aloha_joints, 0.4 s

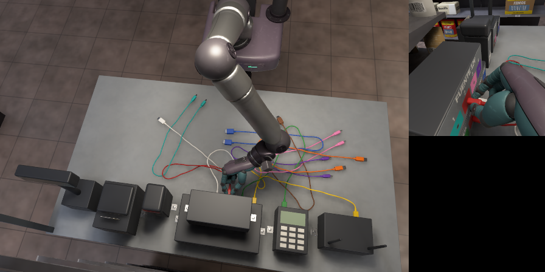R joints 0 63 35 101 75 -79 22, 589 70 916, 67 -6 -74, -2 -100 6, 0, tips 12 40 122, 16 60 126, 7 45 63, -10 43 56, -22 42 51. Torso joints 756. Base. Camera 834 95 1950, -38 -13 -91, -17 98 -7
[0.006, 1.091, 0.611, 1.764, 1.313, -1.382, 0.387, 0.00, 0.012, 0.040, 0.122, 0.016, 0.060, 0.126, 0.007, 0.045, 0.063, -0.010, 0.043, 0.056, -0.022, 0.042, 0.051, 0.756, 0.000, 0.000, 0.000]

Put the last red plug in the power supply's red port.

[0.012, 1.084, 0.609, 1.784, 1.298, -1.373, 0.402, 0.00, 0.019, 0.069, 0.108, 0.023, 0.025, 0.107, 0.007, 0.045, 0.063, -0.010, 0.043, 0.056, -0.022, 0.042, 0.051, 0.756, 0.000, 0.000, 0.000]
